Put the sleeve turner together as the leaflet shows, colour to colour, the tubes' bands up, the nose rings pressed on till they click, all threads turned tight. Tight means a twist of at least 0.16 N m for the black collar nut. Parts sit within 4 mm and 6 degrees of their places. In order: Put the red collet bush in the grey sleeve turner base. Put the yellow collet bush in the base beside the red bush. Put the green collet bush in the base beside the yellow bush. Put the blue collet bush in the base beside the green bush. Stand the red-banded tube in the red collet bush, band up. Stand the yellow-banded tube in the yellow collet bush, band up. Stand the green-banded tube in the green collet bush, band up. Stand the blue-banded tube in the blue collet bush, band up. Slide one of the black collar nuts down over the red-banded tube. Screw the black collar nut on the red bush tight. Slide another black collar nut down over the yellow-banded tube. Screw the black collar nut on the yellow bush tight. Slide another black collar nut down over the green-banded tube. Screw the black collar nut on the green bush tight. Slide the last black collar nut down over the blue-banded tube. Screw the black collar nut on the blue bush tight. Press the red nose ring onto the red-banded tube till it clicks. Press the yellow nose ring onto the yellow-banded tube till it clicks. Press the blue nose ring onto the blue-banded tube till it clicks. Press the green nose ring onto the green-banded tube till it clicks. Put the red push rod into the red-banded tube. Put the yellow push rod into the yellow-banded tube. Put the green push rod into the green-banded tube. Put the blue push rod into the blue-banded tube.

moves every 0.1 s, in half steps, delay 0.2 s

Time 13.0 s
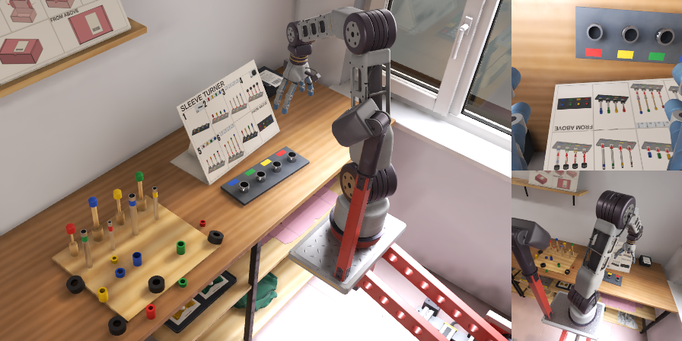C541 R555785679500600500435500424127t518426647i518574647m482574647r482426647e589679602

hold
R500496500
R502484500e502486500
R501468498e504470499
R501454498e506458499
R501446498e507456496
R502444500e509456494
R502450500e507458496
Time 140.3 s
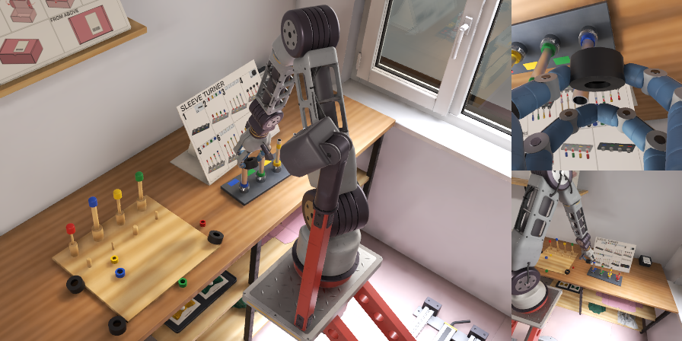C541 R520801621483593532416503446040t518473646i518528647m482505640r482495640e544659559

R567478591512490518500
R567480591516488515500
R568484593518490514500
R570488594519490512500
R570494594519492512500
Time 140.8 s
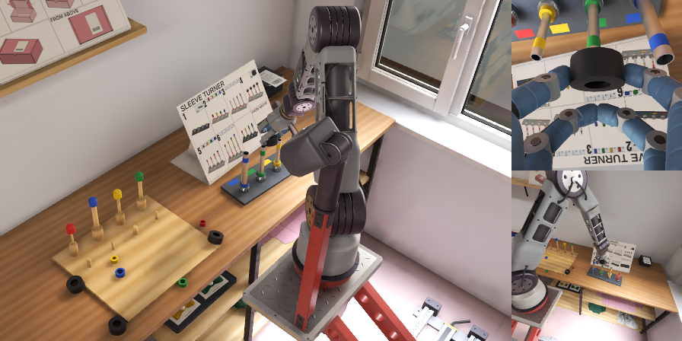C541 R536796644468586539422498438040t518473646i518528647m482505640r482495640e559661568

R568502593519492510500
R567512591518494508500
R561524582516494508500
R552538570514494509500
R535546549508496508500
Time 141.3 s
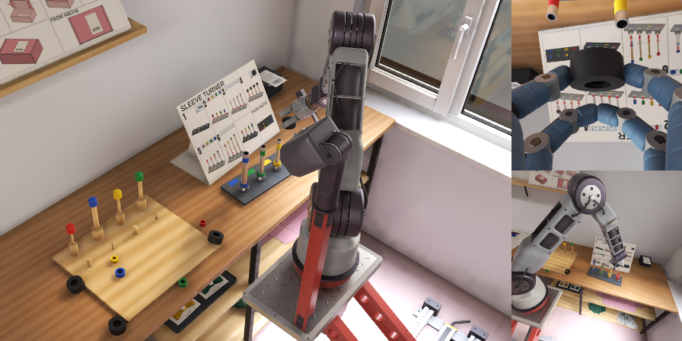C541 R553796668457576549426502433040t518473646i518528647m482505640r482495640e572670580

R521546528503498505500
R510536514501498504500
R505528505
R500514502
R500506500
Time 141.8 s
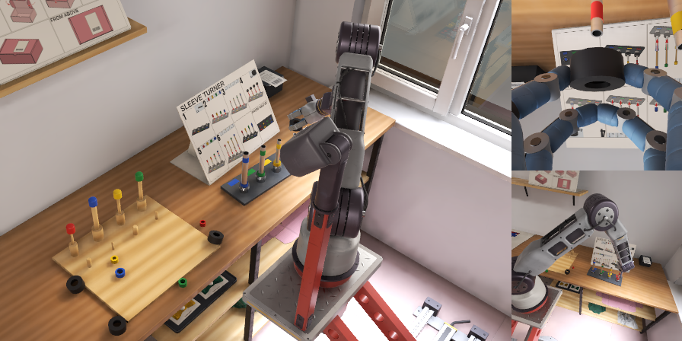C541 R560806677451571551429501430040t518473646i518528647m482505640r482495640e581684592

R500500500498500500500
hold
hold
hold
R498508500i500453476m500478487
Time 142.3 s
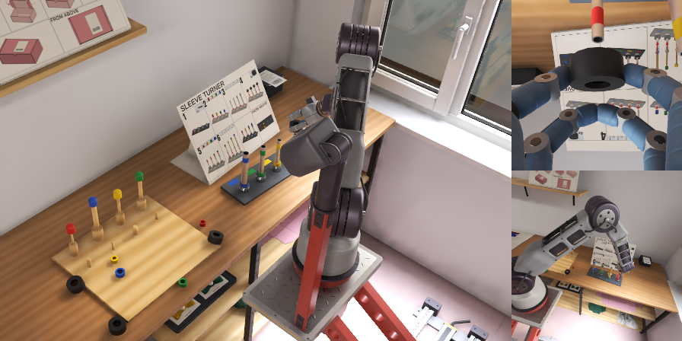C541 R560807677451571550429500430040t518473646i518528647m482505640r482495640e581684593

R498518500
R498524500
R498524500
R498526500
R500528500
R502526500
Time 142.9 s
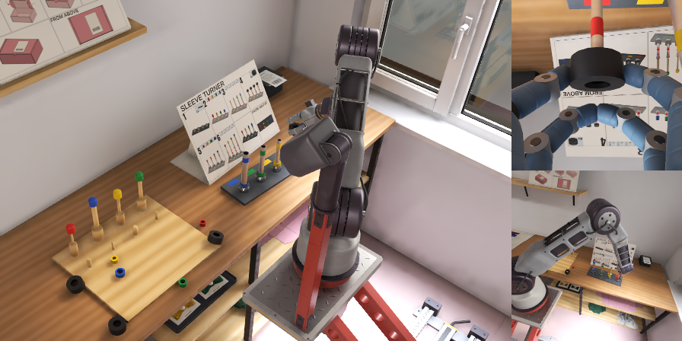C541 R559811677451571550429500430040t518473646i518528647m482505640r482495640e581687595

R502524500
R500520500
R500518500
hold
R500504500
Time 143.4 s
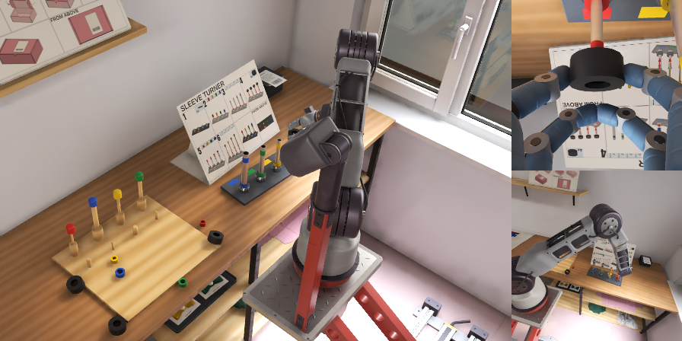C541 R559818677451571550429500430040t518473646i518528647m482505640r482495640e581691598

hold
hold
R500516500
R500534500
R498554500
R500560500
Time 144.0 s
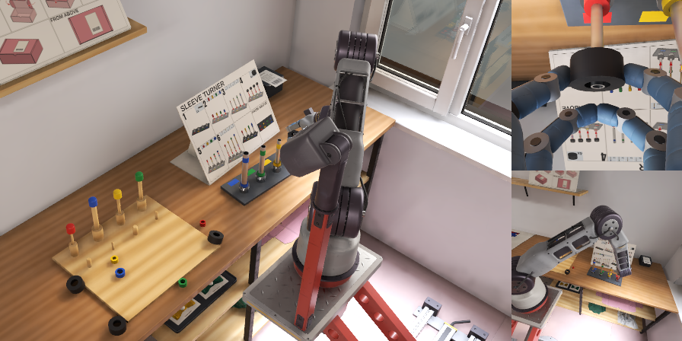C541 R559820677451571550429500430040t518473646i518528647m482505640r482495640e581693599

R500560500
R500550500
R498538500
R500526498
R500514500
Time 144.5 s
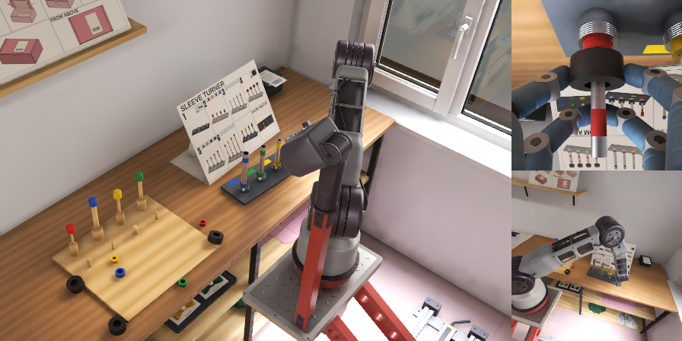C541 R559834677451571550429500430040t518473646i518528647m482505640r482495640e582704605

R500508500
hold
R499506502t500533486i500454477
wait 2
Rt500517495i500474492m500489494r500511494
Rt500499500i500499500m500499500r500501500
Ri500500501m500501500r500499500
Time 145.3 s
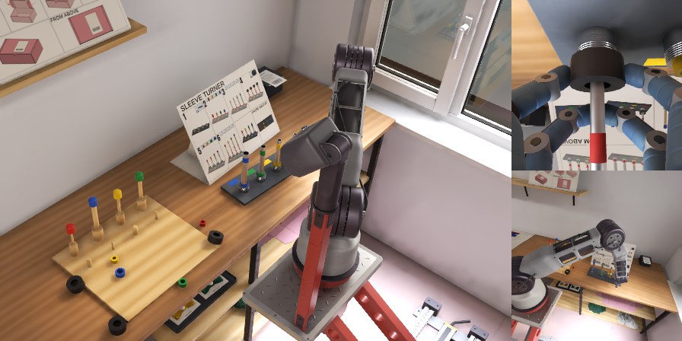C541 R560837677451571550429500430040t518473646i518529646m482505640r482495640e583706606

Ri500499500
Rt500499500i500499500
Ri500500499m500501500r500500499
Rt500496500i500503500m500505501r500495501
Rt500491500i500508500m500516504r500484504
Rt500491500i500508500m500522505r500478505
Rt500496500i500504500m500519504r500480504
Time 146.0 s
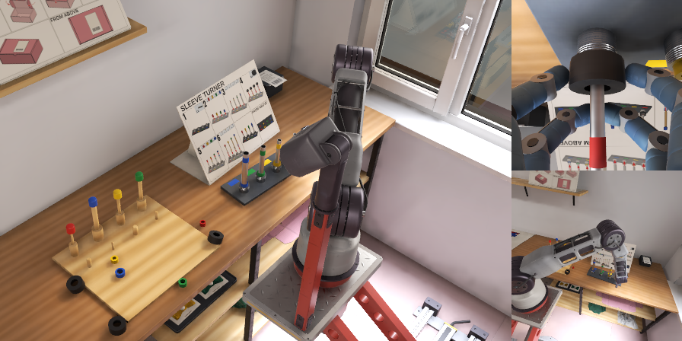C541 R559838677451571550429500430047t518469646i518532647m482509641r482492641e582707606

Rt500501500i500499500m500513502r500487502
Rt500503500i500497500r500493501
R508510490t500503500i500496499
R524526473t500503500i500497500r500498500
R523530466500500502500m500501500
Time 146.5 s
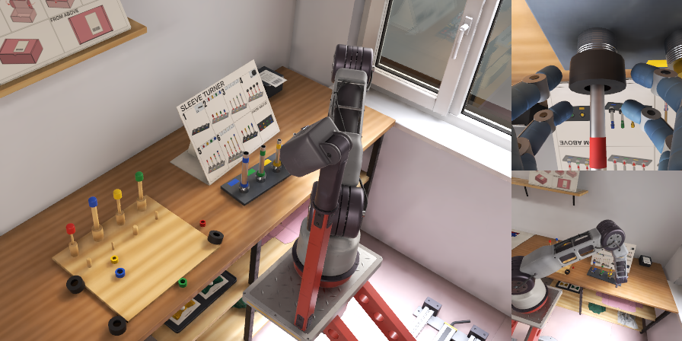C541 R559838677451571550429500430058t518463646i518537647m482532647r482468646e582707606

R500518475t500501500
R489506480
R503502477
R515502468r500505500
R514502464r500508500
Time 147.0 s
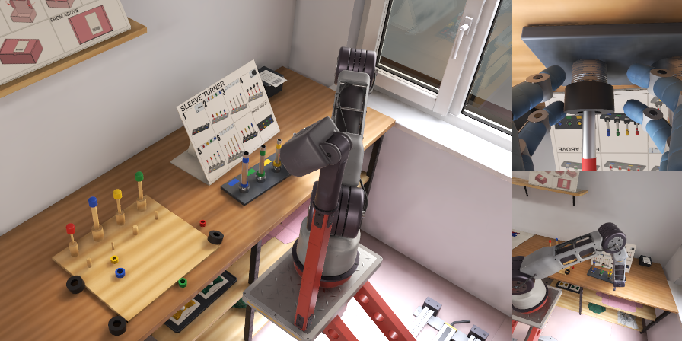C541 R561842672450570551428500430053t518466646i518534647m482533647r482461647e585709607

R523500484r500509499
R547500526r500511499
R544500547
R509500537r500500501
R476500520r500497501
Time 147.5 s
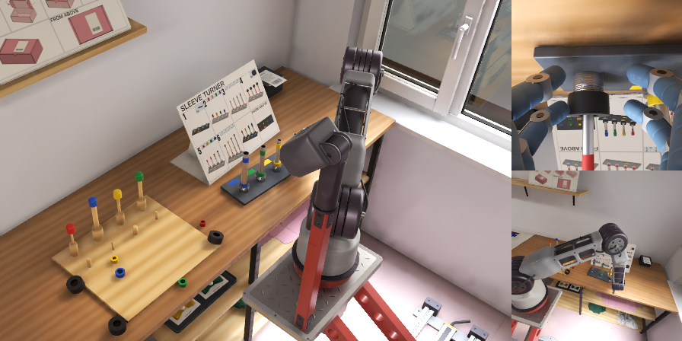C541 R567842668450570551428500430053t518466646i518534647m482534647r482467646e590709605

R466500523r500497500
R466500512m500494500
R463500491m500492500
R474500471m500493500
R496500466m500498500
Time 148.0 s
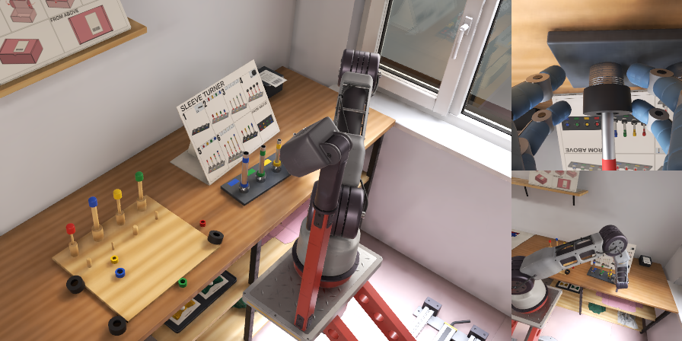C541 R565842674450570550429500430053t518466646i518534647m482538647r482467647e587711607

R512500464m500501500r500503500
R513500462r500507500
R523502484r500508499
R547500526r500510499
R544500547
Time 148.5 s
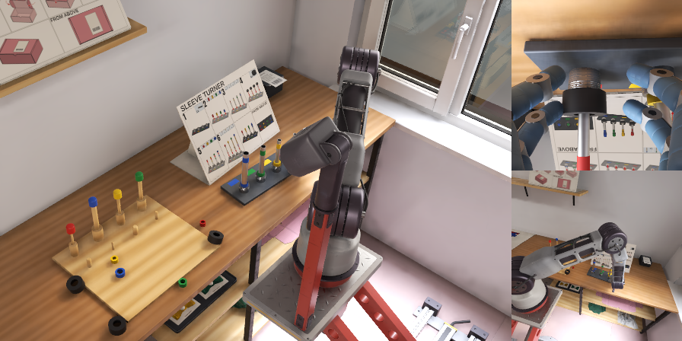C541 R564842667451571551428500430053t518466646i518534647m482533647r482460647e587708606

R510500535r500501500
R476502520r500498500
R466500523
R464500513m500495500
R463500491m500492499
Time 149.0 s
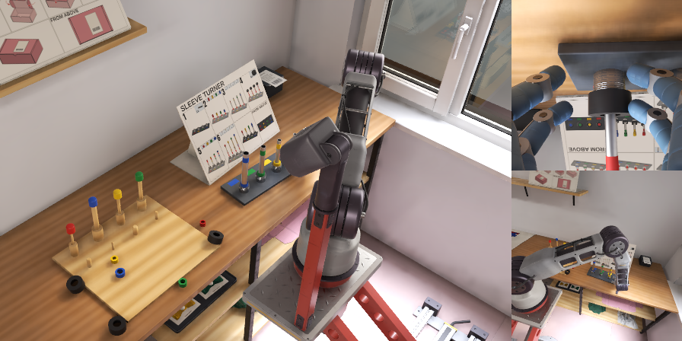C541 R568842673450570550429500430053t518466646i518534647m482538647r482468646e590710606

R474500471m500493499
R496500466m500498500
R512502464m500501500r500503500
R513502462r500507500
R523502484r500508499
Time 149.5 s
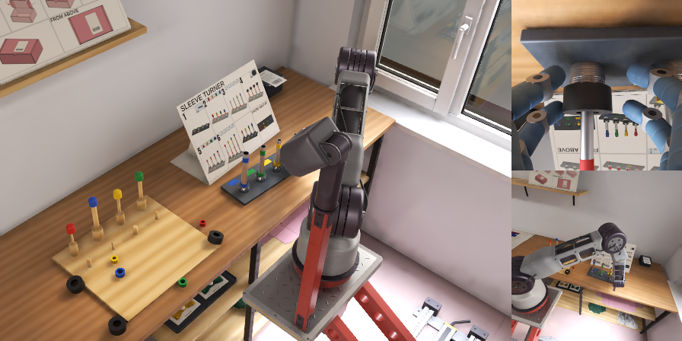C541 R562842670450570551429500430053t518466646i518534647m482532646r482460647e586709606

R547500526r500510499
R546500546
R510500535r500501500
R476500520r500498500
R466500523
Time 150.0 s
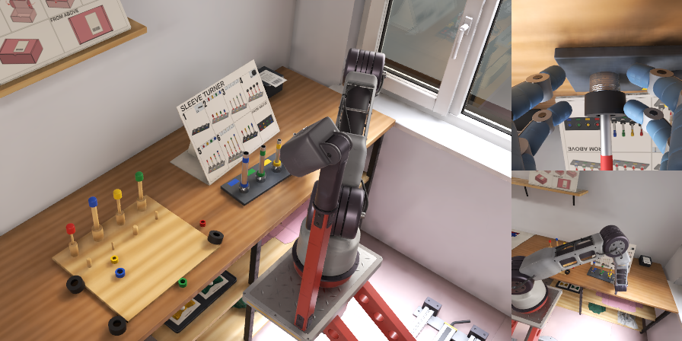C541 R570842672450571550429500430053t518466646i518534647m482536646r482469646e591711606

R464500513m500495500
R463500491m500492500
R474498469m500492500
R496500466m500498500
R512502464m500501500r500503500
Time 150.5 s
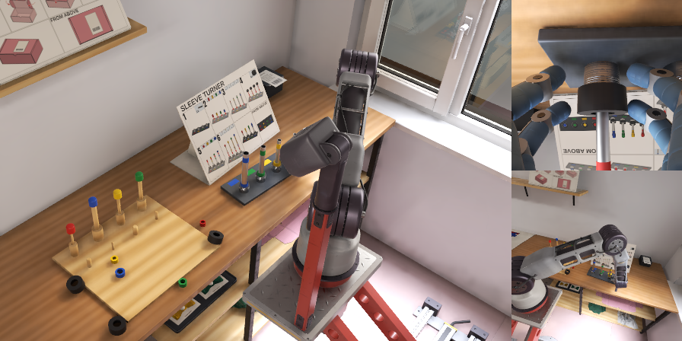C541 R562842673450571551429500430053t518466646i518534647m482534646r482466646e585710607

R513502462r500507500
R523500484r500508500
R548500528r500510499
R546502546
R510500535r500501500
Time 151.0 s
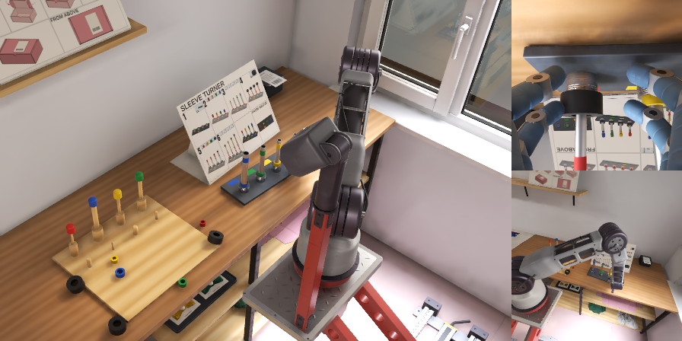C541 R564842666450570551428500430053t518466646i518534647m482533646r482462647e588708605

R476500518r500498500
R466498523
R464500513m500494500r500498500
R461500491
R474500469m500492500
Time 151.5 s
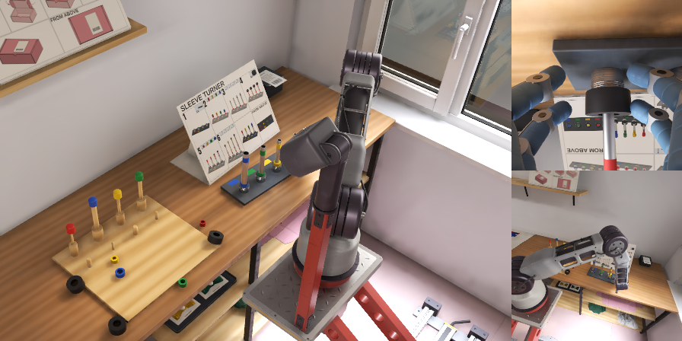C541 R566843674450571550429500430053t518466646i518534647m482539647r482467646e589711607

R496500466m500498500
R514502466m500501500
R513502462r500507500
R522500482r500508499
R545500526r500510499
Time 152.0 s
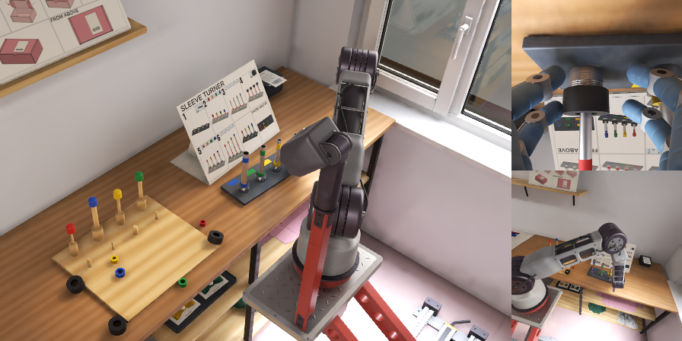C541 R563843669451570551428500430053t518466646i518534647m482532647r482460647e587709606

R545502549
R511500536r500501500
R476500520r500498500
R466498523m500496500
R464500513m500494500
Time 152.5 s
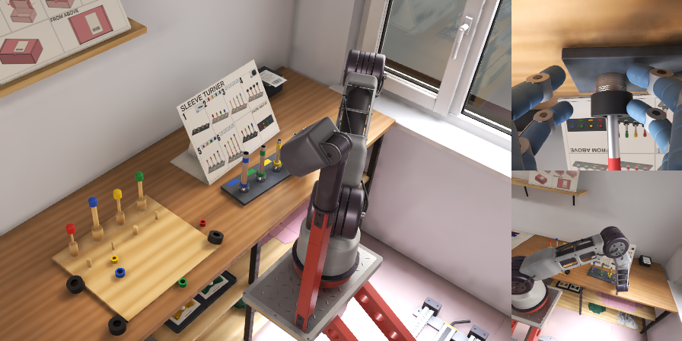C541 R570843672450571550429500430053t518466646i518534647m482537647r482469646e591711606

R463500491m500492500
R474500469
R498500466m500498500
R514500464m500501500r500503500
R513502462r500507500
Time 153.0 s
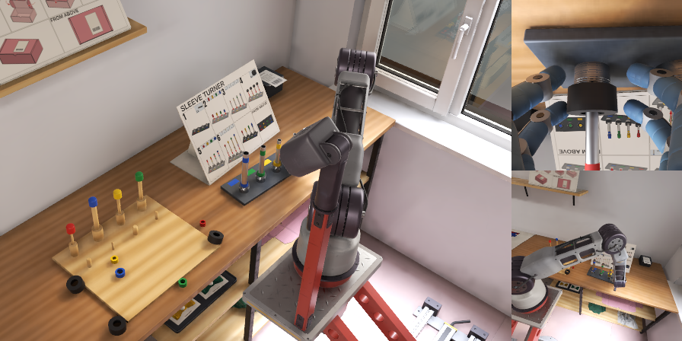C541 R561843672450570551429500430053t518466646i518534647m482533647r482463647e585710607

R523502484r500508500
R547500526r500510499
R544500547r500507499
R508500535r500501500
R476502520r500498500
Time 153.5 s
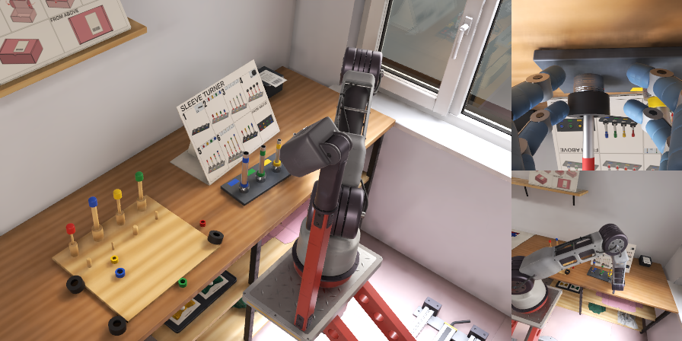C541 R567843668450570551428500430053t518466646i518534647m482533647r482467647e590709606

R466500523
R471500515m500495500r500498500
R481500496m500492499
R490498484m500492499
Rm500494499
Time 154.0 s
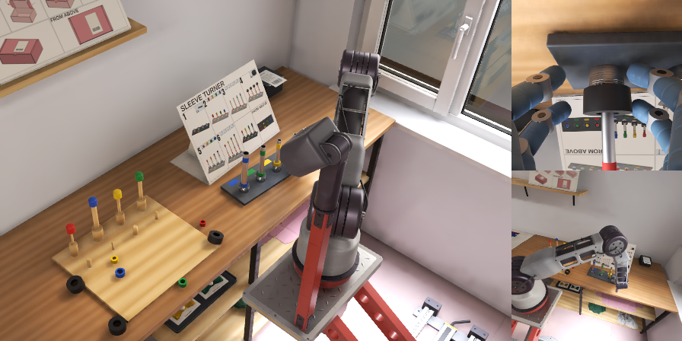C541 R565843675450570550429500430053t518466646i518534647m482539647r482467646e587711607

R497500497m500499500
Rm500502500
hold
R498500499
R488500495
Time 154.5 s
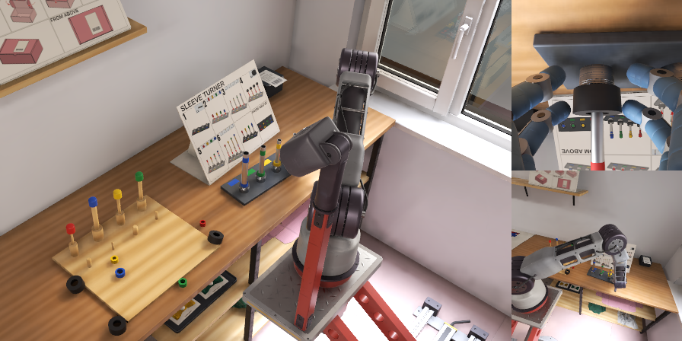C541 R563843673450571551429500430053t518466646i518534647m482532646r482466646e587710607

R481500490m500501501
R492500483
R510500473
R516502465r500507500
R517502467r500509499
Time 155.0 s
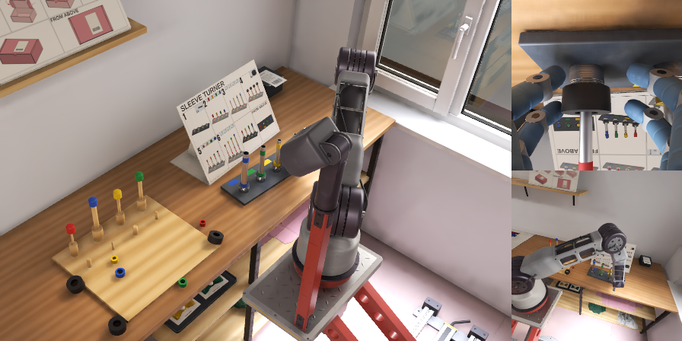C541 R562843670450570551428500430053t518466646i518534647m482534647r482460647e585710607

R534502504r500510499
R551500541r500510499
R530500546r500504500
R492500525r500499500
R468500520r500497500
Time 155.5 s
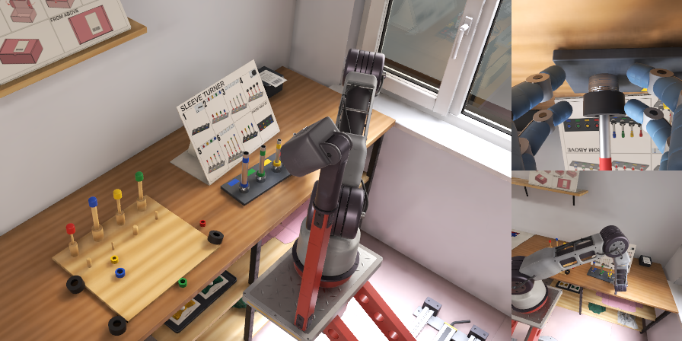C541 R570843671450570551429500430053t518466646i518534647m482535647r482469646e591710606

R466500521m500495499
R464500503m500493499
R466500479m500492499
R484500467
R506500466m500500501
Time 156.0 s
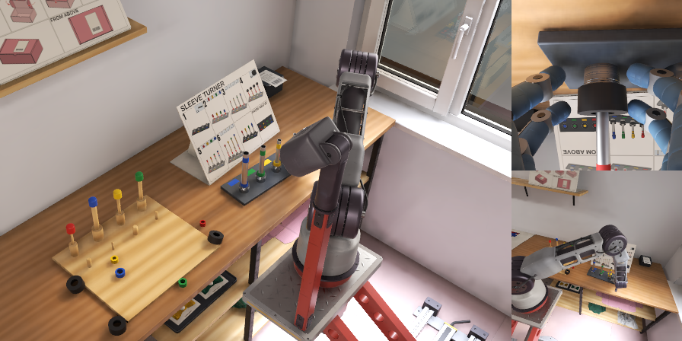C541 R563843673450571550429500430053t518466646i518534647m482535646r482467646e587711607

R516500463
R517500467m500502500r500508500
R534502504r500509500
R551502541r500510499
R532500546r500504499
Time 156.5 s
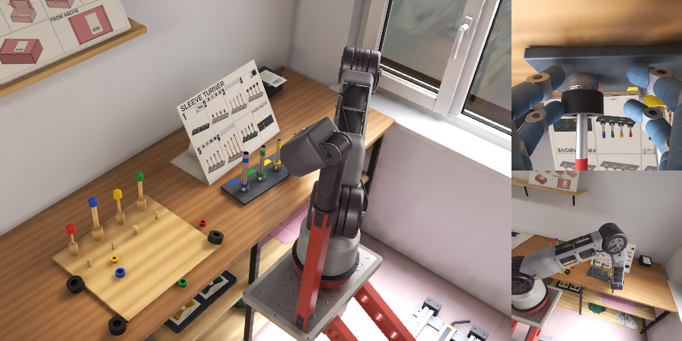C541 R564843666450571551428500430053t518466646i518534647m482533647r482462647e588708606

R492500525r500499500
R468498520
R466500521m500495500
R464498503m500493500
R466500477m500492500r500499500
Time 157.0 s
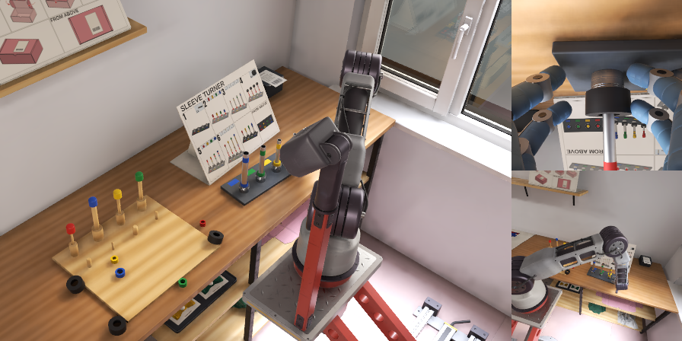C541 R566843674450571550429500429053t518466646i518534647m482540646r482467647e589711607

R483500465
R506502466m500499500
R516502463m500501500r500506499
R517502469m500502500r500508499
R534500504r500509499
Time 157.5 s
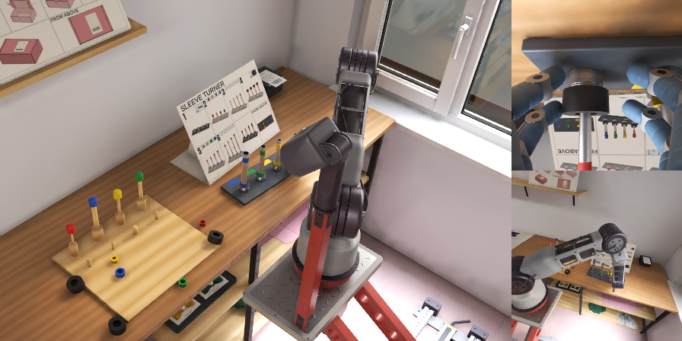C541 R563843669451570551428500430053t518466646i518534647m482532647r482460647e586709607

R551500541r500509499
R529500544r500504500
R490500525r500499500
R468498520
R466500523m500496500
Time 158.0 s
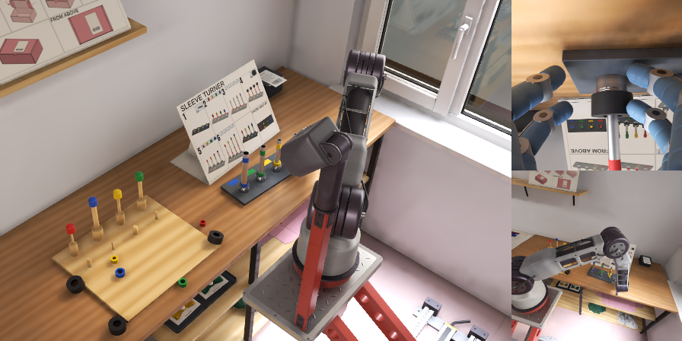C541 R570843672450571550429500430053t518466646i518534647m482537647r482469646e591711606

R466500502m500494500
R466500477m500492500
R483500465
R507500468m500499500
R516502463m500501500
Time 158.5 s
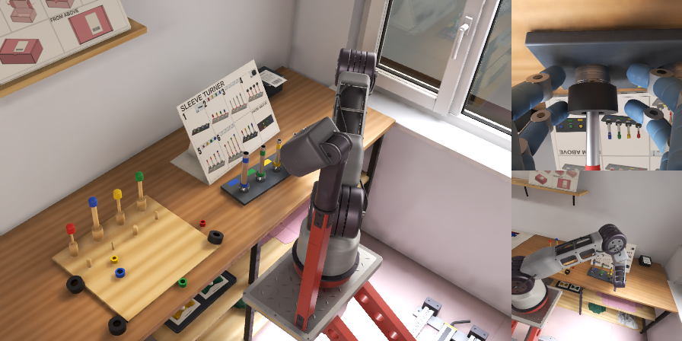C541 R561843672450570551429500430053t518466646i518534647m482533647r482463647e586711607

R515502468r500508500
R533502502r500509499
R551500541r500509499
R532500546r500504500
R490500527r500499500
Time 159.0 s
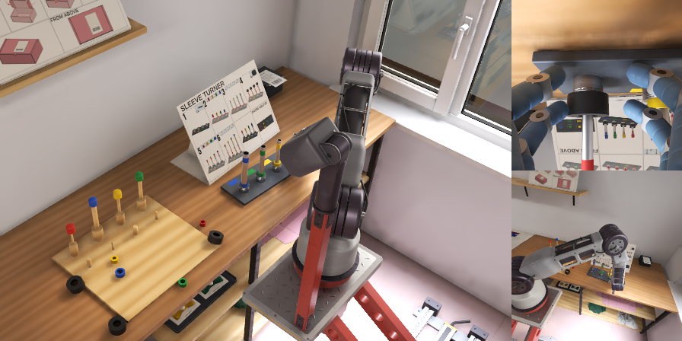C541 R567843668450570551428500430053t518466646i518534647m482533647r482466646e589709606

R468498520
R466500521r500498500
R466500502m500494499
R466500479m500492499
R484500467
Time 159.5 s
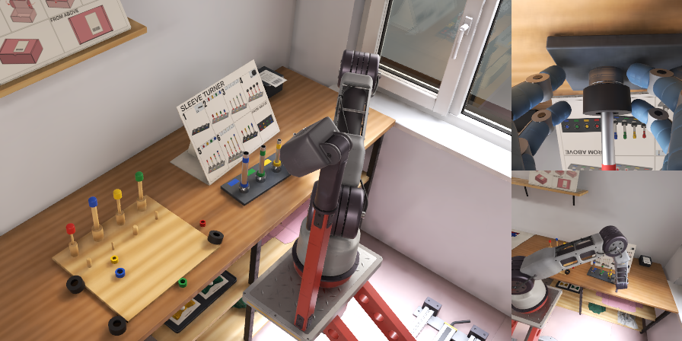C541 R565843675450570550429500430053t518466646i518534647m482539647r482467646e588712607

R506500466m500499500
R516502463m500501501
R515500468r500508499
R534502504m500501500r500509499
R551500541m500501500r500509499
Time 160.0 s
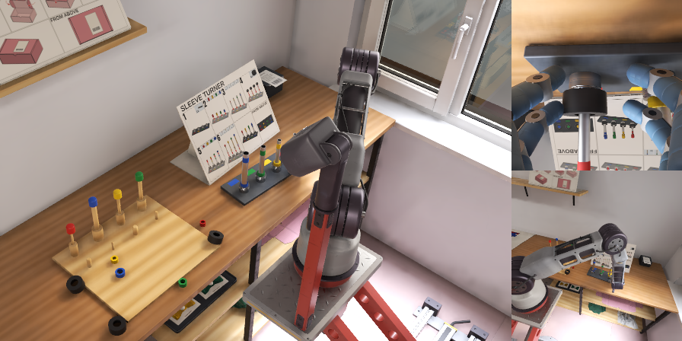C541 R564843667451571551428500430053t518466646i518534647m482533647r482460647e587709606

R532502546r500504500
R490500525r500499500
R468498520
R466498521m500495500r500498500
R464500503m500493499
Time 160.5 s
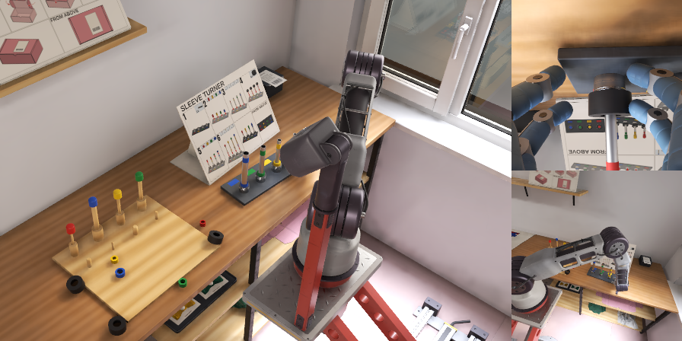C541 R568844672450571550429500430053t518466646i518534647m482538647r482468646e591711606

R466500477m500492499
R484500467
R507500468500500500500m500500501
R516502463
R517502467m500502500r500508499
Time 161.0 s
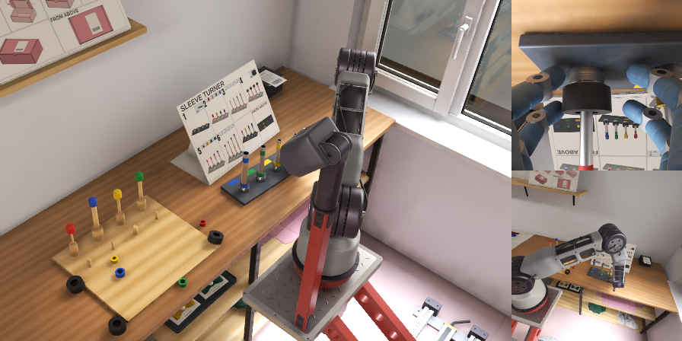C541 R562843671450570551428500430053t518466646i518534647m482532646r482460647e585710607

R533502502r500509500
R551500541r500509500
R532500546r500504500
R492500527r500499500
R467500518
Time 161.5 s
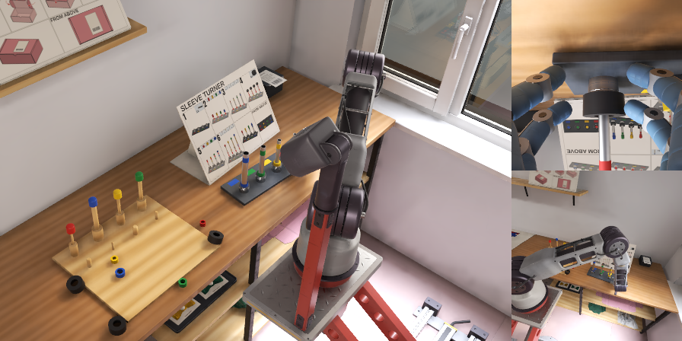C541 R570844671450570550429500430053t518466646i518534647m482535646r482468647e591711606

R466500523m500495500
R473498509m500493501r500498500
R485500487m500492500r500499500
R494500483m500492500
R496500493m500497500
